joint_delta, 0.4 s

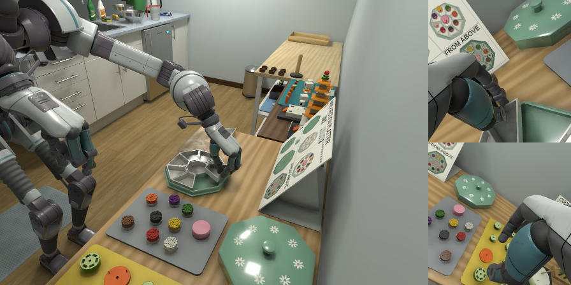R joints 102 68 -58 130 -116 86 -123, 636 -274 284, 0 0 -100, 100 0 0, 28, tips 21 25 153, 22 91 155, 9 54 93. L joints 88 35 -61 96 38 -76 48, 841 105 62, -2 1 -100, -100 8 2, 0, tips 22 -50 152, 33 -67 154, 9 -68 154. Torso joints 403. Base. Camera 1072 -576 647, -31 78 -55, 92 39 5

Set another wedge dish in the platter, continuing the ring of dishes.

R500500500500500500500499t500500500i499500500m500500500 L486497497494483517503501t503474489i498513495m499512494 B500500500
